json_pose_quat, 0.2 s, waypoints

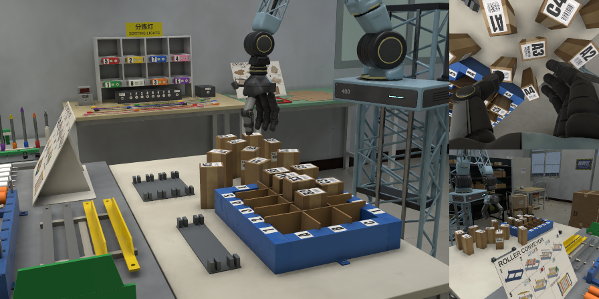R 503 -169 220, 3 2 -100, -95 -31 -4, 81, tips 0 -53 176, 30 51 178, 0 51 178, -30 51 178. Camera 1575 1032 548, -59 -77 -25, -79 61 -2
{"arm": {"position": [0.503, -0.169, 0.220], "rotation": [0.016, -0.808, 0.589, -0.009], "gripper": 0.081, "thumb": [0.000, -0.053, 0.176], "index": [0.030, 0.051, 0.178], "middle": [0.000, 0.051, 0.178], "ring": [-0.030, 0.051, 0.178]}}

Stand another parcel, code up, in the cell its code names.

{"arm": {"position": [0.492, -0.232, 0.219], "rotation": [0.013, -0.760, 0.650, -0.014]}}
